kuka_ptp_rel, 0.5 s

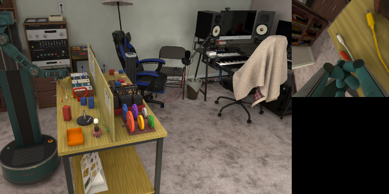R joints -107 26 55 80 -92 81, -238 347 853, -62 -22 -76, 71 26 -65, 17, tips 0 29 101, -13 -8 123, -6 3 147. Torso joints 713. Base. Camera 2136 408 1792, -84 31 -45, 33 94 3

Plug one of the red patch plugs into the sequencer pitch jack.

PTP_REL {A1 -0.08, A2 0.35, A3 5.20, A4 -4.61, A5 -2.71, A6 5.02}
GRIP(22.1)
SET_thumb({thumb_x 0.0, thumb_y 0.3, thumb_z 1.3})
SET_index({index_x 0.0, index_y -0.3, index_z -2.2})
